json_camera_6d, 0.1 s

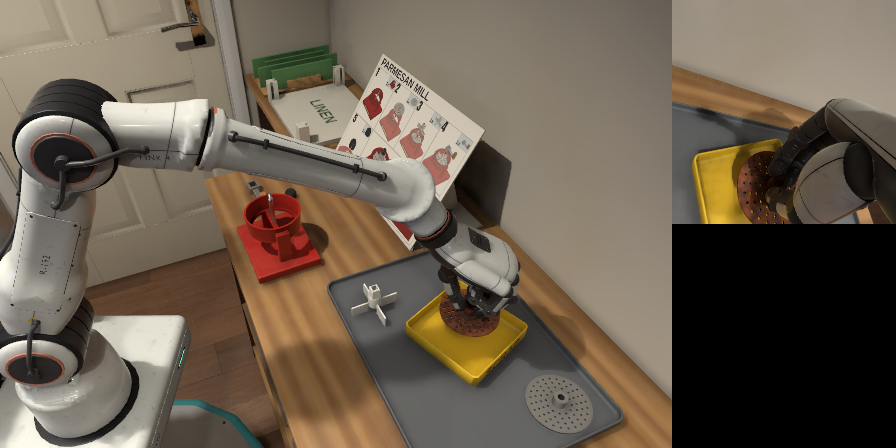R 233 137 877, 2 75 66, 100 4 -8, 11, tips 22 50 176, 33 82 177, 8 82 178, -14 61 80, -31 59 72. Camera 786, -4 -75 -66
{"arm": {"position": [0.233, 0.137, 0.877], "rotation": [0.088, -0.657, 0.749, 0.996, 0.041, -0.081], "gripper": 0.011, "thumb": [0.022, 0.050, 0.176], "index": [0.033, 0.082, 0.177], "middle": [0.008, 0.082, 0.178], "ring": [-0.014, 0.061, 0.080], "little": [-0.031, 0.059, 0.072]}}

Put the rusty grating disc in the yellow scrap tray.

{"arm": {"position": [0.236, 0.155, 0.892], "rotation": [0.091, -0.656, 0.749, 0.995, 0.032, -0.092], "gripper": 0.000, "thumb": [0.021, 0.059, 0.172], "index": [0.032, 0.077, 0.176], "middle": [0.008, 0.076, 0.175], "ring": [-0.014, 0.061, 0.079], "little": [-0.030, 0.059, 0.072]}}
